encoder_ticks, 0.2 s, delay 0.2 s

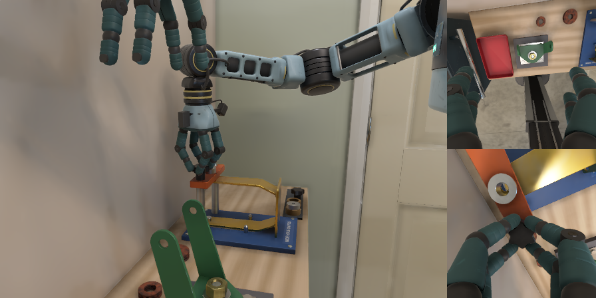R joints 65 31 -69 85 -115 98 66, 522 -154 173, 0 -6 -100, -96 29 -2, 4, tips 20 -9 132, 19 11 130, -19 13 132, -19 -12 130. L joints 111 43 -91 107 -71 98 -25, 428 142 379, 0 0 -100, 0 -100 0, 112, tips 19 66 131, 19 -66 131, -19 -66 131, -19 66 131. Torso joints 831. Base. Camera 227 471 349, 35 -91 -20, -93 -36 1
2789,2397,1268,3016,745,3167,2799,4,20,-9,132,19,11,130,-19,13,132,-19,-12,130,3316,2539,1008,3268,1239,3162,1766,112,19,66,131,19,-66,131,-19,-66,131,-19,66,131,831,0,0,2048

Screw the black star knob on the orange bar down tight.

2788,2399,1269,3020,744,3167,2806,2,21,-10,132,19,12,130,-19,13,132,-19,-13,130,3316,2539,1008,3268,1239,3162,1766,112,19,66,131,19,-66,131,-19,-66,131,-19,66,131,831,0,0,2048
